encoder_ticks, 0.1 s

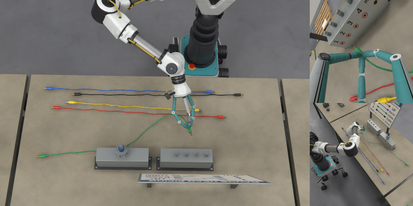R joints 128 51 -124 117 -125 42 67, 677 -129 76, 71 25 -66, -63 -21 -75, 3, tips 0 -7 198, 7 5 199, -6 5 199. Torso joints 219. Base. Camera 1345 -297 1703, -43 1 -90, -2 100 2
3508,2627,641,3377,625,2525,2812,3,0,-7,198,7,5,199,-6,5,199,219,0,0,2048

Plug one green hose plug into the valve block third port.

3444,2531,698,3353,535,2731,3059,10,0,6,193,-11,-6,190,12,-7,190,220,0,0,2048
